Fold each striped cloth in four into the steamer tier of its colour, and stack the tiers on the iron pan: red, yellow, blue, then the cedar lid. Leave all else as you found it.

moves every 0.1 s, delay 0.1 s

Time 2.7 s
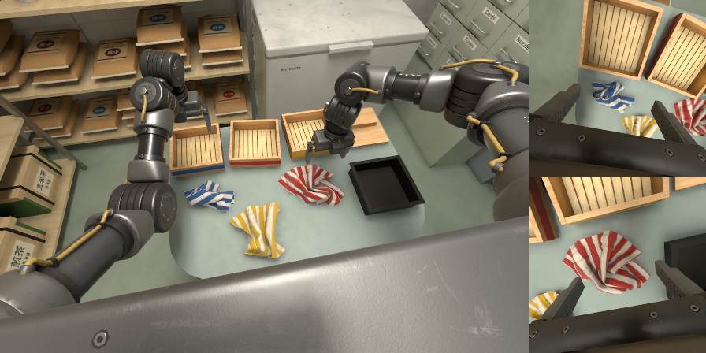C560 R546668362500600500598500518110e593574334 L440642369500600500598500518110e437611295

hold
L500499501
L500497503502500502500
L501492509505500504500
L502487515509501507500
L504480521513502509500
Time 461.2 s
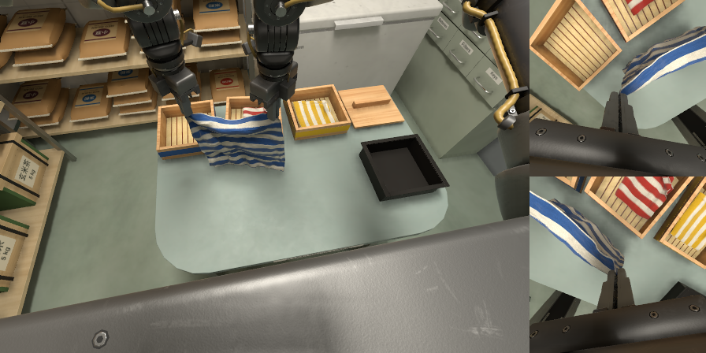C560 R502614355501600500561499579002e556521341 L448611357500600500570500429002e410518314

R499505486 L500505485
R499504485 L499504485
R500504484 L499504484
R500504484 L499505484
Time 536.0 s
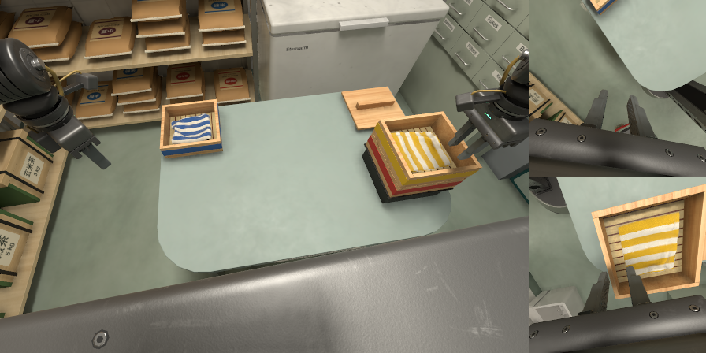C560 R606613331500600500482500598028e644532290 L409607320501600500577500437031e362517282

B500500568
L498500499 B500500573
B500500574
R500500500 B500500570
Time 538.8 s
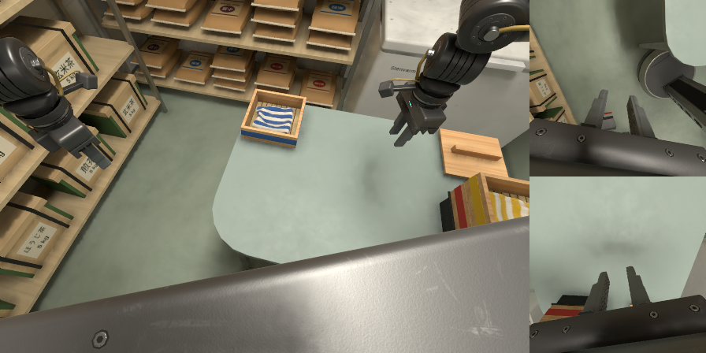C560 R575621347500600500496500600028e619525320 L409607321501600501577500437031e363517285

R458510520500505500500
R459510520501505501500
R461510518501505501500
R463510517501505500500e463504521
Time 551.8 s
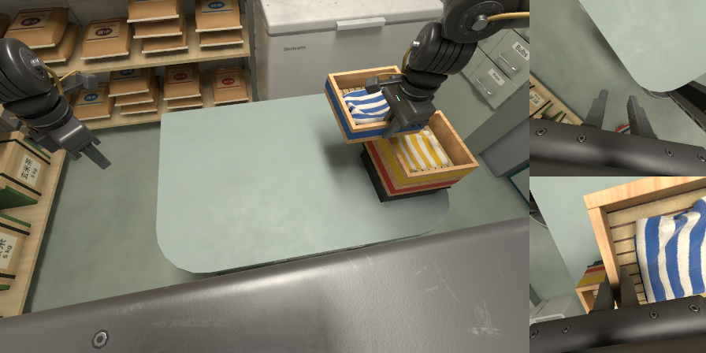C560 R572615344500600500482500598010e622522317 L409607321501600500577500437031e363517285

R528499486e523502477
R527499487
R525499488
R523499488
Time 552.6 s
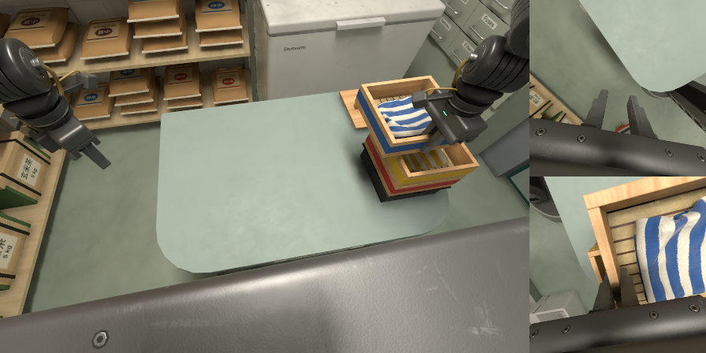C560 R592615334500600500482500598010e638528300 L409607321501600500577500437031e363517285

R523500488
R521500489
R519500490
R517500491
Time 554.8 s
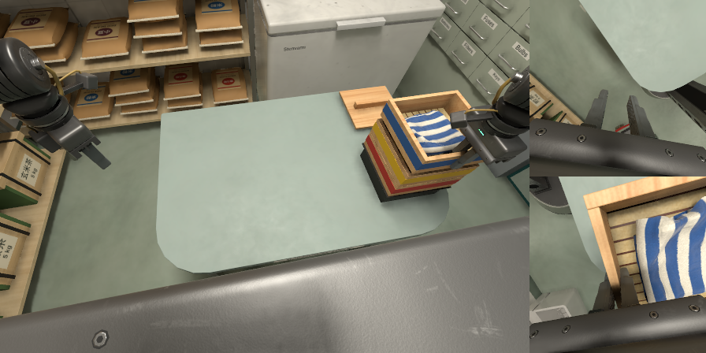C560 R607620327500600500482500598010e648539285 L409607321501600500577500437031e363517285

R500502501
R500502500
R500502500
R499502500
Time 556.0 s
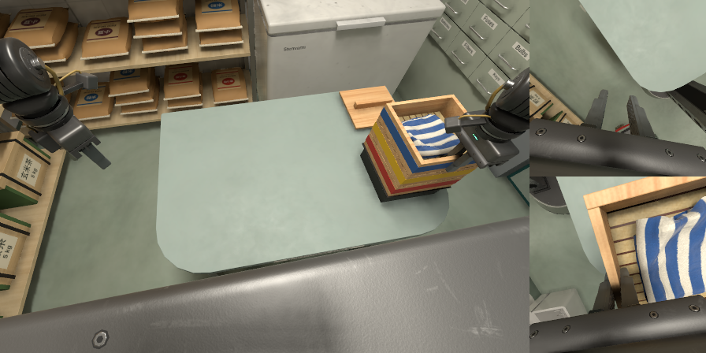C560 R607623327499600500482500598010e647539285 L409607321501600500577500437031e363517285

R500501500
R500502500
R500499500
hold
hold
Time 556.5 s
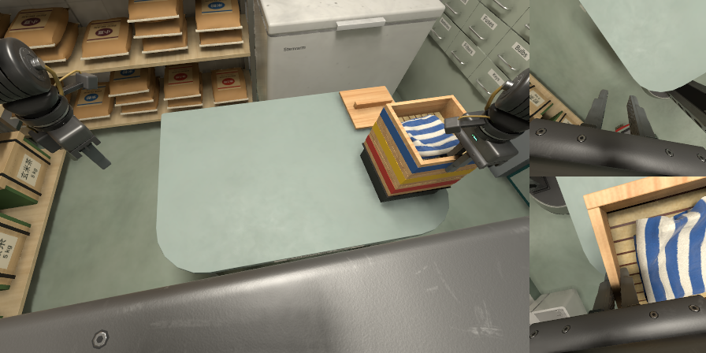C560 R607623327499600500482500598010e647539285 L409607321501600501577500437031e364517285

hold
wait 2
R499500500500500500510
R499500500500501500508
hold
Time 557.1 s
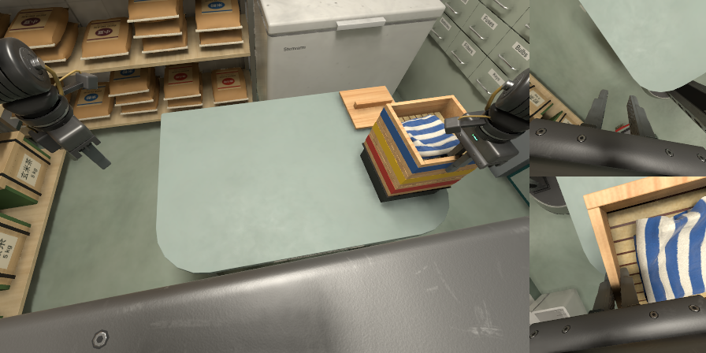C560 R607623327499600500482500598018e647539286 L409607321501600500577500437031e363517285

R500500500500500500500
R501500500500500500508
R500499499
R500499499500500500500
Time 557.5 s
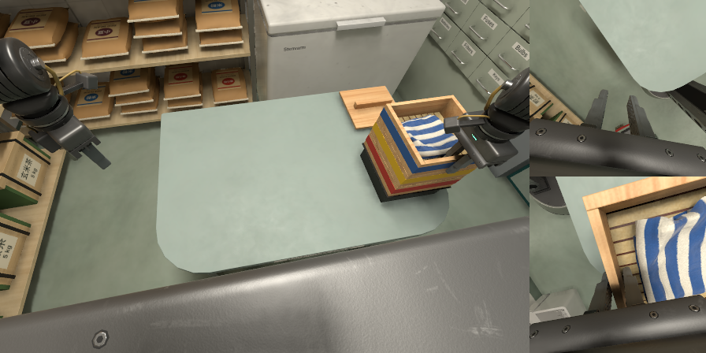C560 R607623327499600500483500599018e647539286 L409607321501600501577500437031e363517285

R500495500
R500492500
R500487500
R500485500
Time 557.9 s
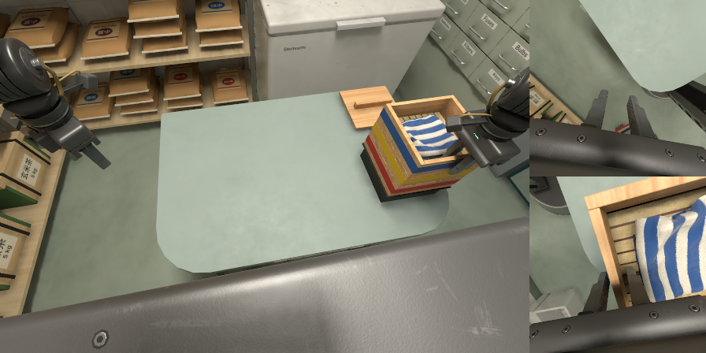C560 R607621327499600500483500599028e647539285 L409607321501600500577500437031e363517285

R500481500e498487499
R500479500e498481499
R500478500e498479498
R499481500500500500503e498484499
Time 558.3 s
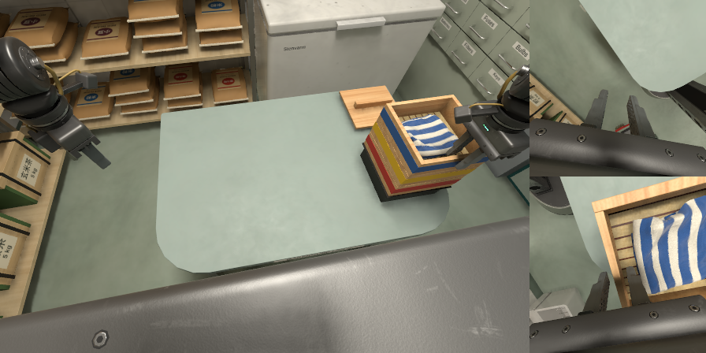C560 R607614327499600500483500599028e647533284 L409607321501600500577500437031e363517285

R498485502e497486501
R498488505500500500506
R497491509
R495493513500500500503
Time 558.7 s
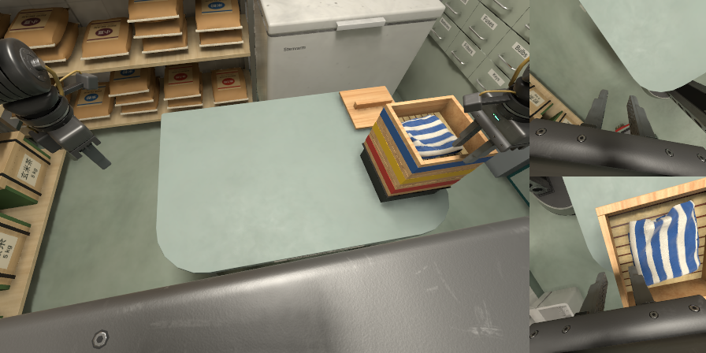C560 R606608328499600500483500599034e646529285 L409607321501600500577500437031e363517285

R493494516
R492494517500500500503
R493495516
R494496513
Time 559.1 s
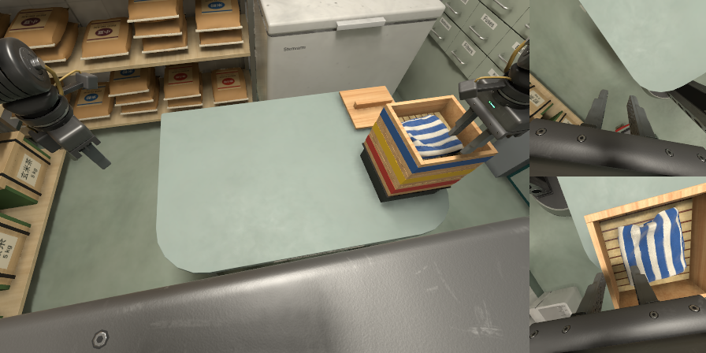C560 R604606334499600500483500599040e642523291 L409607321501600501577500437031e364517285

R496498508
R498499504
hold
hold
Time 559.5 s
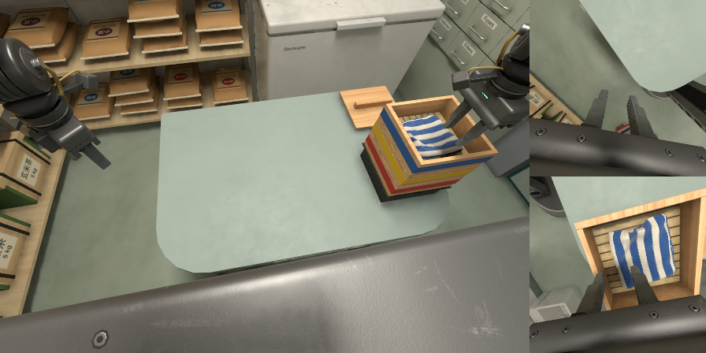C560 R602605337499600500483500599040e641522293 L409607321501600500577500437031e363517285

hold
B500500505
B500500518
R499499500 B500500535
R498499501 L498500499 B500500551
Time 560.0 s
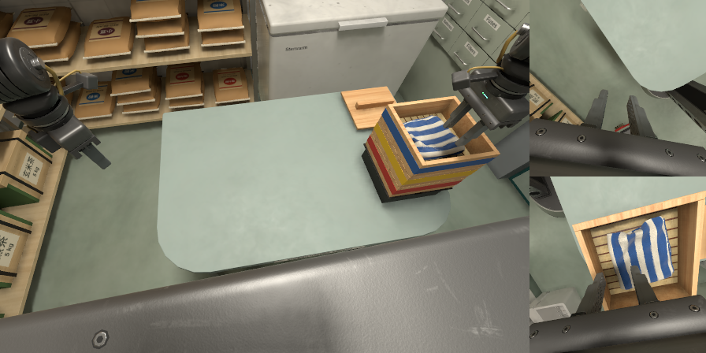C560 R602606337499600500483500599040e639522295 L409607321501600500577500437031e362517283

B500500563
R497499501 L497501499 B500500571
B500500574
L500500499 B500500574
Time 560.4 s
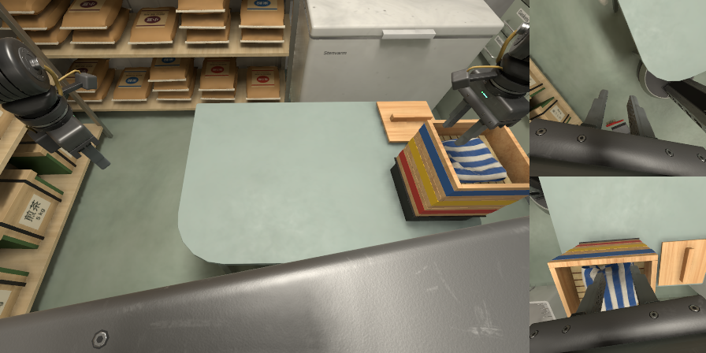C560 R602605337499600500483500599040e639522297 L409607320501600500577500437031e362517281

B500500568
B500500559
R501500499 B500500547
B500500531
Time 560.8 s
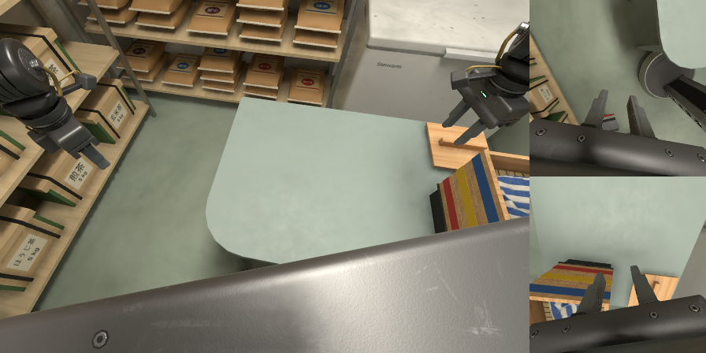C560 R602605337500600500483500599040e640521295 L409607320501600501577499437031e363517283

L502499500 B500500515
R503501498 L503499501
hold
hold
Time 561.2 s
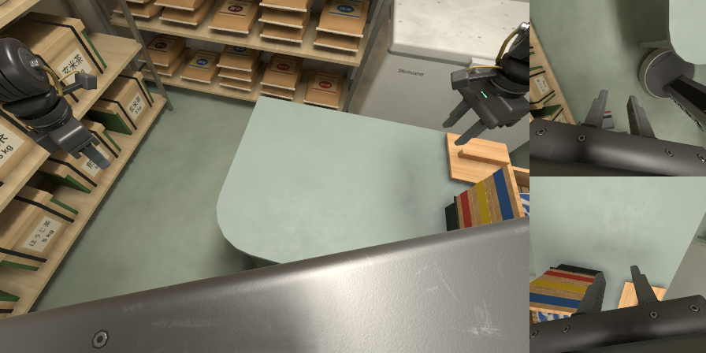C560 R602605337500600500483500599040e641522292 L409607321501600501577500437031e364517285

hold
hold
R505501503500501499500
R512504506500502498500
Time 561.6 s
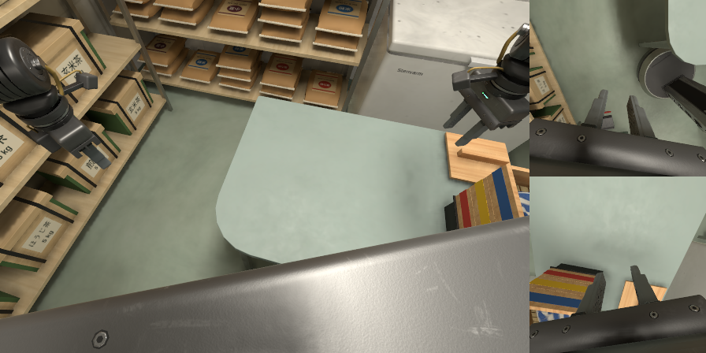C560 R602605337499600500483500599040e641522292 L409607321501600500577500437031e364517285

R519507510500504498500
R521508511500504498503
R523508513500505497500
R524508514500505496500
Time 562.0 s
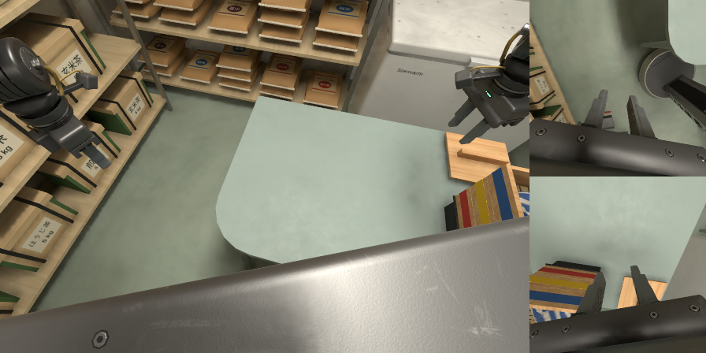C560 R609608341502600500487500599041e641524293 L409607321501600500577500437031e363517285

R526509515500505496500
R527509515500505496500
R528510515500505496500
R528510515500506496500
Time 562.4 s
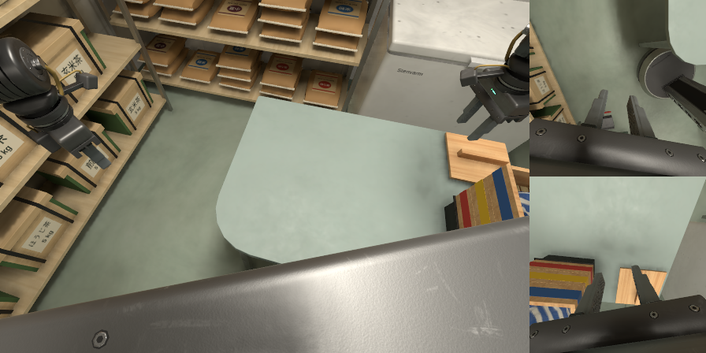C560 R619611346507600499494501600043e640524296 L409607321501600501577500437031e364517285

R528511514500506496500
R528510513500505496503e497510509
R527511511500505496500
R527511510500505497500
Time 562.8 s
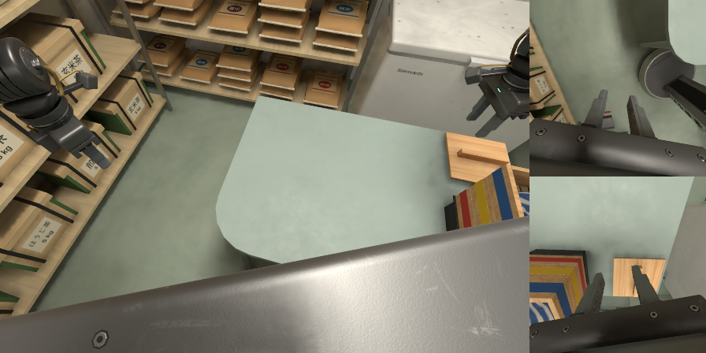C560 R628615351511599498501502600043e639526298 L409607321501600501577500437031e364517285

R526512508500505497500e499510505
R526513507500504497500e498511507
R526515506500504497500e500514504
R528516507500505496500e498513506
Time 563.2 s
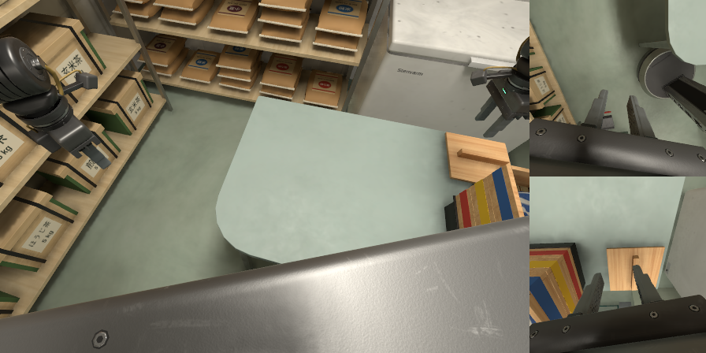C560 R640620355515599497508502600046e638531302 L409607321501600501577500437031e363517285

R529517506501505496500e498515507
R529518506500505497500e497514507
R529518505500504497500e497515507
R529519504500504497500e496515508
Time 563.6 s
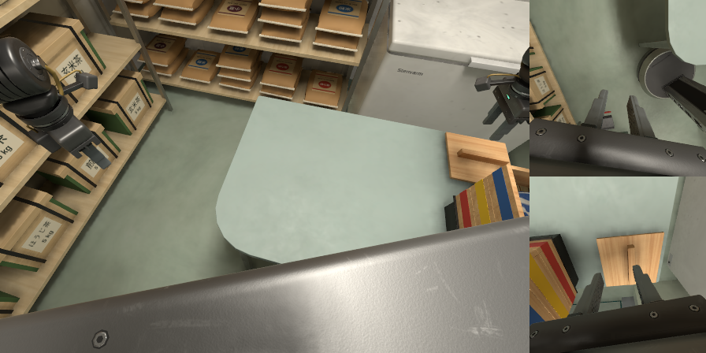C560 R650627357519598496514502599046e636537305 L409607321501600501577500437031e363517285

R528518504501504497500e495517509
R527518504501504497500
R526517503500504497500
R524516503500504497500
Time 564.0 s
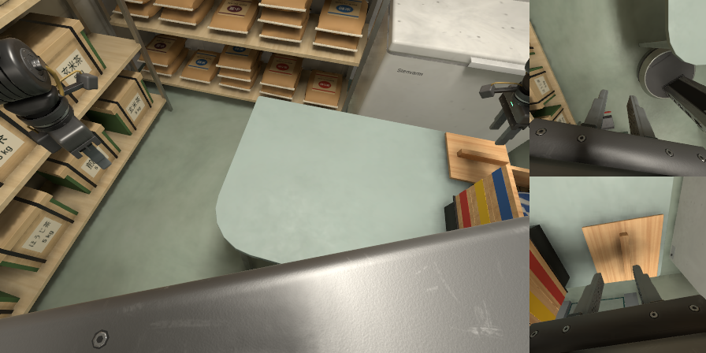C560 R661634359522597495520501598046e634543308 L409607321501600501577500437031e363517285

R521514503500503498500
R519513502501503498500
R515511502501502498500e494516506
R512508501500502498500e494515506
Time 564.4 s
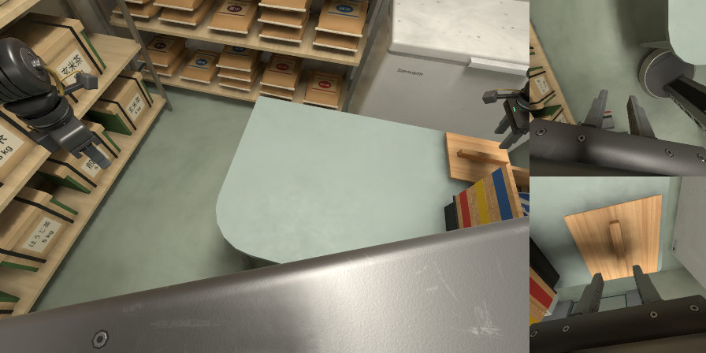C560 R669640359524597494524500597046e631548312 L409607321501600500577500437031e364517285

R507505501
hold
hold
hold
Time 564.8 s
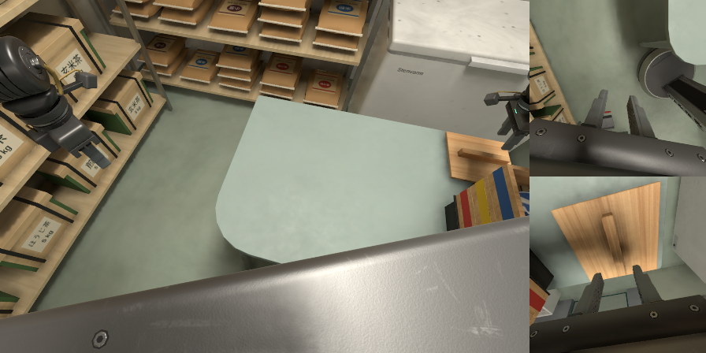C560 R671641360525596493525500597046e629550314 L409607321501600500577500437031e363516285

hold
R501504499
R501509499500500500497
R502514499
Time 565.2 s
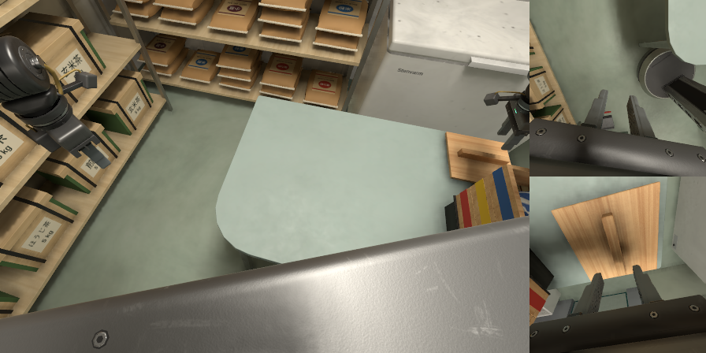C560 R672642360525596493525500597046e629551314 L409607321501600501577500437031e364517285

R502515499
R502516499
R501517500501500501500
R501517499
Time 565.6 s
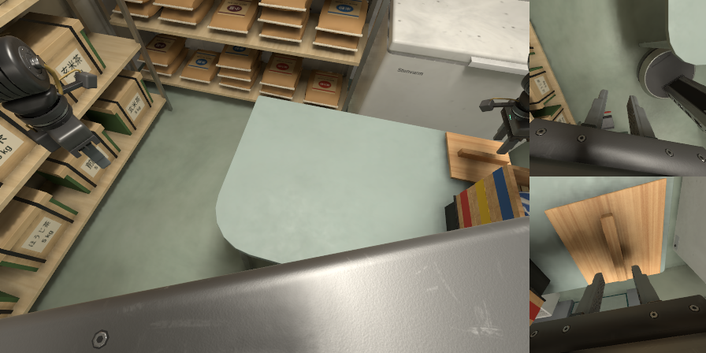C560 R672647360525596493525500597043e628554315 L409607321501600500577500437031e364517285

R501517499
R501516500
R500516501
R500515500
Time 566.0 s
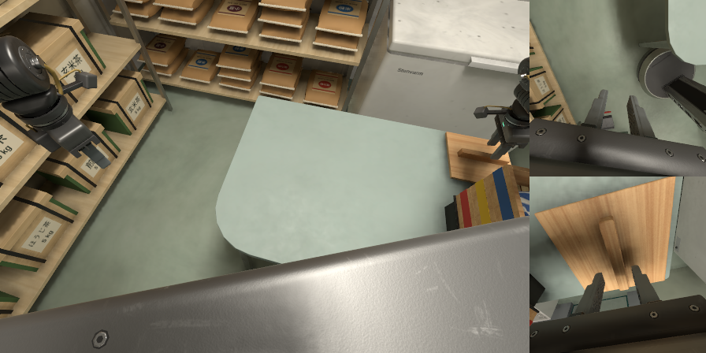C560 R673654359525597494525500597043e625561317 L409607321501600501577500437031e363517285

R500515500500500500497
R500514500
R500514500e489517504
R500511500e490515503
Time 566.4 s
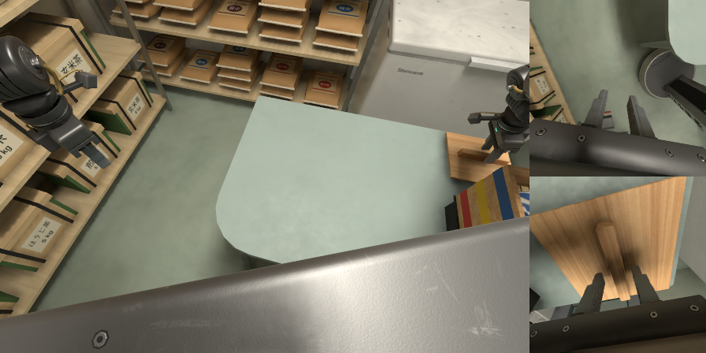C560 R673660359524597494525500597040e622566318 L409607321501600501577500437031e364516285

R500509500
R500505500
hold
hold
